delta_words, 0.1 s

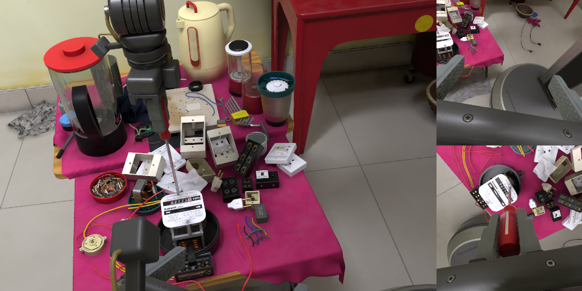R -144 518 667, 0 100 0, 14 0 99, 20. L -19 380 250, 39 49 78, 91 -5 -42, 110. Camera 808, -6 66 75, 100 9 0

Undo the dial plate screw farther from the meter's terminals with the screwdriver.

R up 7 cw 7 close 20 L right 0
